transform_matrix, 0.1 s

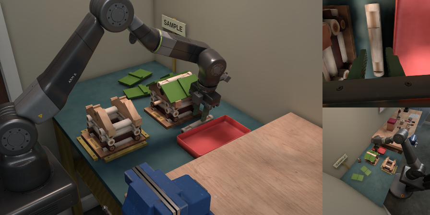R 664 -141 61, 0 19 -98, 0 -98 -19, 31. Base. Camera -93 -884 743, 52 67 -52, 79 -62 -1
matrix: 1.000 0.003 0.004 0.664 0.002 -0.982 0.191 -0.141 0.005 -0.191 -0.982 0.061; gripper: 0.031
base: 0.000 0.000 0.000

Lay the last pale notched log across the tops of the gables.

matrix: 1.000 0.003 0.004 0.665 0.002 -0.982 0.191 -0.138 0.004 -0.191 -0.982 0.044
